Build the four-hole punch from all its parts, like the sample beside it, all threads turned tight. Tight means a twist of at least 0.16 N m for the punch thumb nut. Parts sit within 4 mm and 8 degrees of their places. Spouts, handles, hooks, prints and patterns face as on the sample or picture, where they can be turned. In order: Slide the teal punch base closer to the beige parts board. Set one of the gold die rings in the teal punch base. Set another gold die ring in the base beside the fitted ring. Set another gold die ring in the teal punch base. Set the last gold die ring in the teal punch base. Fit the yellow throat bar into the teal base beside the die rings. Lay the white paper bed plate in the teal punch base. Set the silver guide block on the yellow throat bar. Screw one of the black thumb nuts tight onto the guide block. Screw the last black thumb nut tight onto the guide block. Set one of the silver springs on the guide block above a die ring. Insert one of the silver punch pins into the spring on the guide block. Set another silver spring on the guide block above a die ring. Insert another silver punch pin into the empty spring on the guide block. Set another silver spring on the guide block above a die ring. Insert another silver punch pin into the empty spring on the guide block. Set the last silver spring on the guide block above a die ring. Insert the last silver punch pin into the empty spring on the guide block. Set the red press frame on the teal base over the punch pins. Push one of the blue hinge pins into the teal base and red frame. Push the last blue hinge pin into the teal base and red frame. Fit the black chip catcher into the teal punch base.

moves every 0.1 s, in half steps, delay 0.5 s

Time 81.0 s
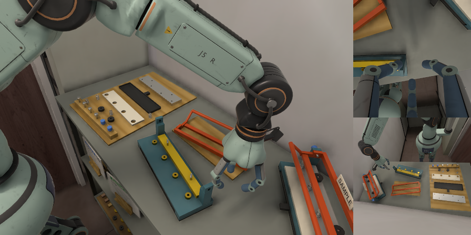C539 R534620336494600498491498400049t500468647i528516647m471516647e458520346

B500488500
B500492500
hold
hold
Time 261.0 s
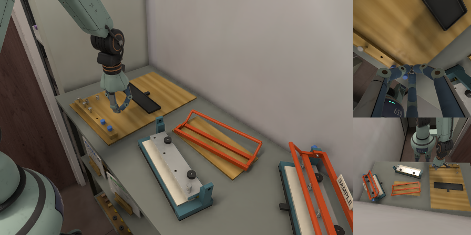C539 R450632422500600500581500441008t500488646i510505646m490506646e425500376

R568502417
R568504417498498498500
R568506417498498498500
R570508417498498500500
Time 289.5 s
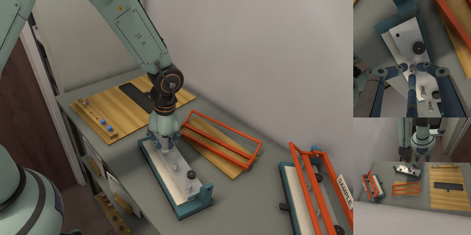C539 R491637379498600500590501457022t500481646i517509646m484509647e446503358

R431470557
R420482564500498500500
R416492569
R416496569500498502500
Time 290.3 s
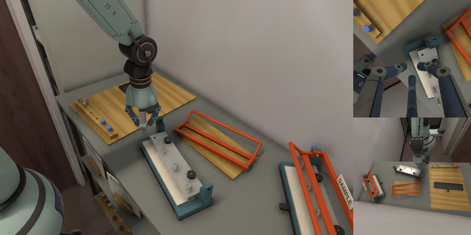C539 R472625394500600500591500458026t500479646i518510646m482510647e431495359

R417502571
R417508571500498500500
R416516569
R416526569502498502500
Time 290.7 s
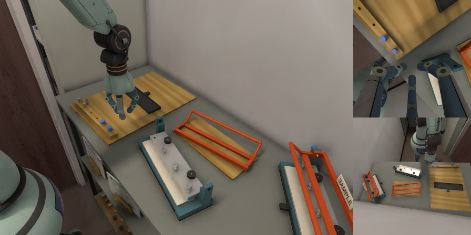C539 R453625410499600499591500459026t500479646i518510646m482510647e423494364

R420532566502498502500
R424538564
R428540560500498500500
R439534550
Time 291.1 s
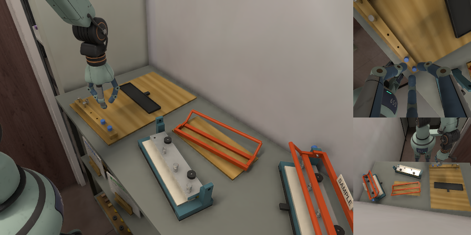C539 R435626425500600499592500461026t500479646i518510646m482510647e417495372

R452526539502498502500
R470516525
R487508511
R494502505
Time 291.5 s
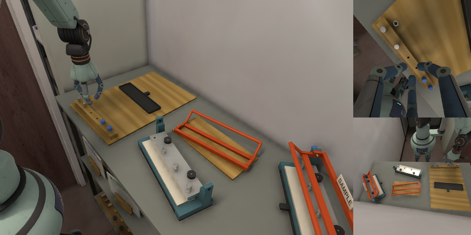C539 R417633439500600499593500462026t500479646i518510646m482510647e412501384

hold
hold
hold
hold
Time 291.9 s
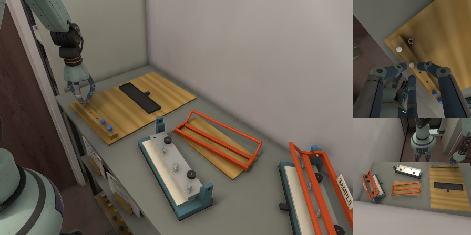C539 R408638447500600499593500464026t500479646i518510646m482510647e407507392

R502504500
R502510500
R500518500
R500524500
R500520500
R500512500
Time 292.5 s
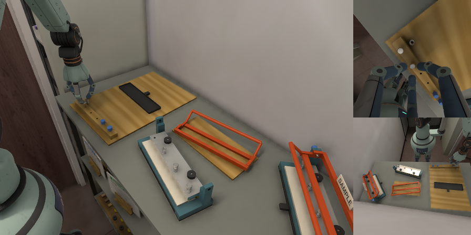C539 R408638447499600499593500464026t500479646i518510646m482510647e407507393

R500506500
hold
hold
Rt500504500i496498500m504498500
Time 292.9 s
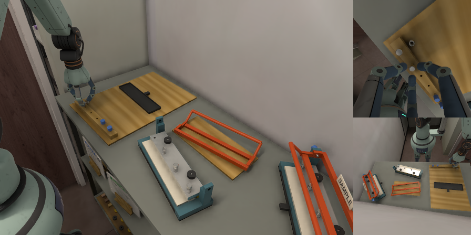C539 R408642447499600499593500464026t500479646i518510646m482510647e407509395

hold
Rt500504500i496498500m504498500
Rt500504500i496498500m505497500
Rt500504500i496498500
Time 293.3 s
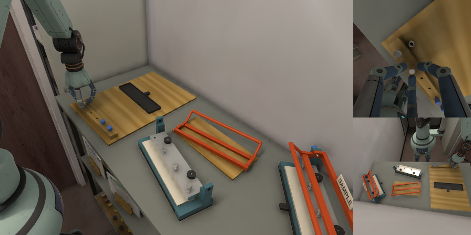C539 R408644447499600499593500464026t500479646i518510646m482510647e407510396

Rt500504500i496498500m505497500
Rt500504500i496498500m505497500
Rt500501499i498499498m503498498
Rt500504497i493496496m507496495
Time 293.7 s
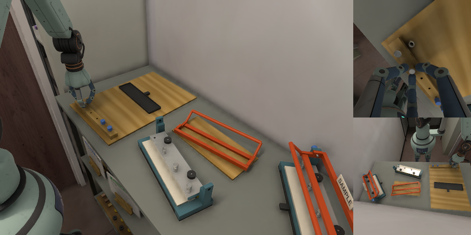C539 R408644447499600500593500464017t500483646i515508646m486508647e407510396

Rt500508496i489494494m511494493
Rt500508496i489494494m511494493
hold
hold
R500498500m510494494
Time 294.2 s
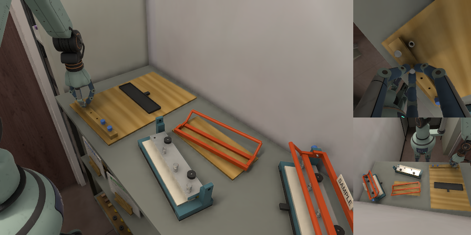C539 R408644447499600500593500464011t500486647i512507647m489507648e407510396

R500494500
R500488500
R500480500
R500472500
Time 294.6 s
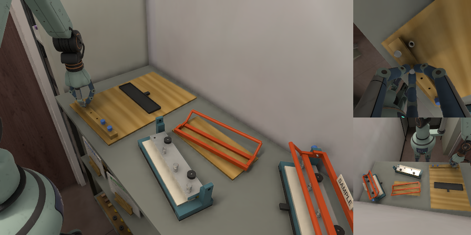C539 R408644447499600500593500464009t500487646i511506646m489506646e407510396

R502464498
R507460493
R517458486
R532460475500498498500
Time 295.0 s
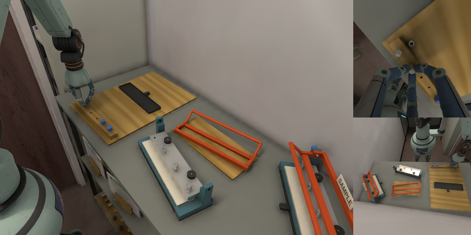C539 R408642447499600500593500464009t500487646i511506646m489506646e407509395

R549460463
R563462449
R572464440500498500500
R576468438
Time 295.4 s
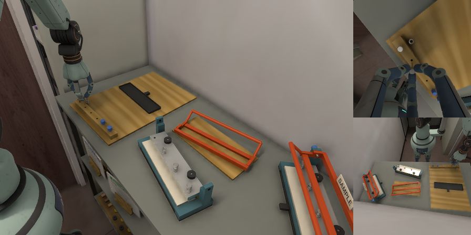C539 R409635446500600500593500464009t500487646i511506646m489506646e407505390

R576472438
R578480436498498498500
R580488436
R582494435498498500500
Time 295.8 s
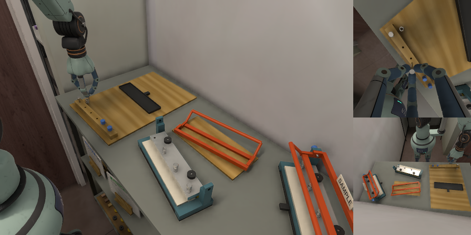C539 R419626438500600500593500464009t500487646i511506646m489506646e411499380

R582498433
R584500431498498498500
R582500433
R582502433500498498500
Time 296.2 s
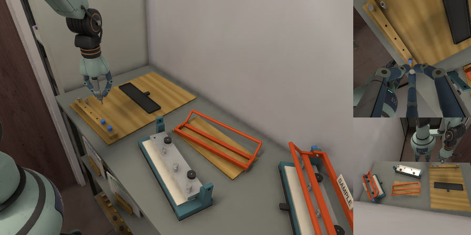C539 R436620424500600500594500466009t500487646i511506646m489506646e415493368

R582504435500498498500
R584506433
R582508433498498498500
R578510438
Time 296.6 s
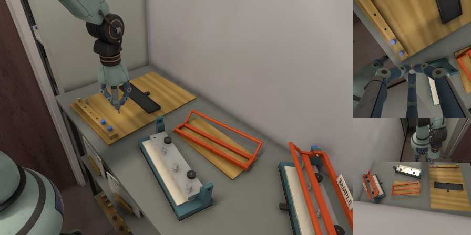C539 R454619410500600500594500467009t500487646i511506646m489506646e420492361

R574510440
R561508450498498498500m509493495
R545504465
R526504479
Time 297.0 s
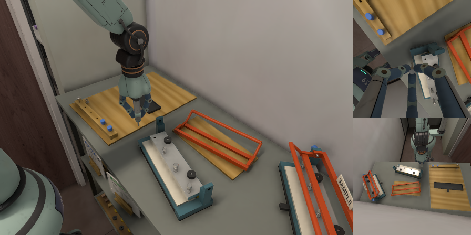C539 R472620395500600500595500468009t500487646i511506646m489506646e426493357

R513502491
hold
hold
hold
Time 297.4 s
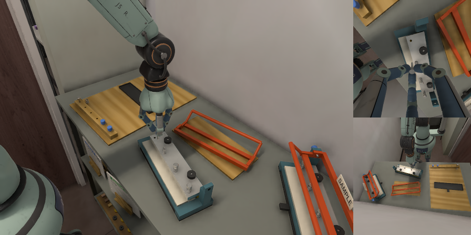C539 R488622382500600500595500469009t500487646i511506646m489506646e434495355

hold
hold
R500504500
R500510500
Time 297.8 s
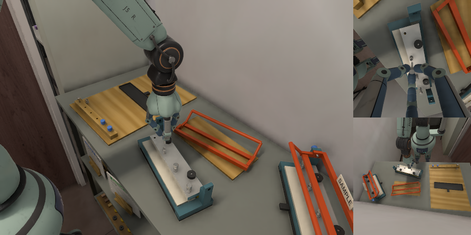C539 R491622379501600499595499470009t500487646i511506646m489506646e437496354

R500518500500500502500
R498526500
R500528500498500502500t500508496i491494495m510494494
R500524500
R500522500
R500520500
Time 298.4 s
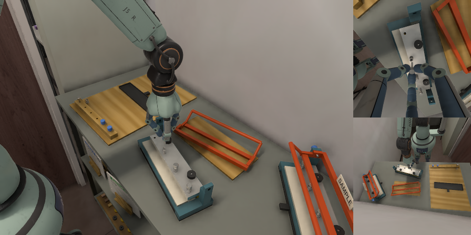C539 R491623379501600499595499470009t500487646i511506646m489506646e437496354

R500518500
R500512500
R500508500
R500506500
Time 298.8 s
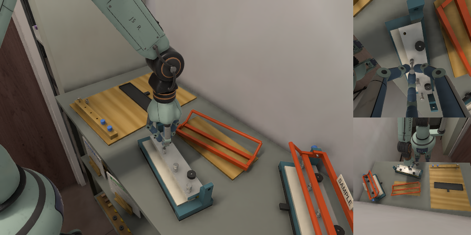C539 R491629379499600498595501470009t500487646i511506646m489506646e441499356

R500504500
R500504500
hold
hold
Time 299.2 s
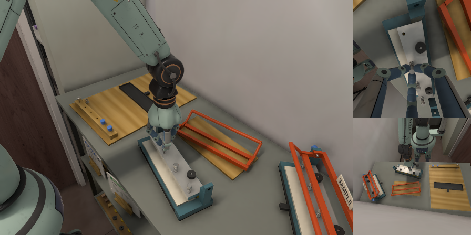C539 R491633379499600498595500470009t500487646i511506646m489506646e443501358

hold
R500502498
R500504500
R500506500
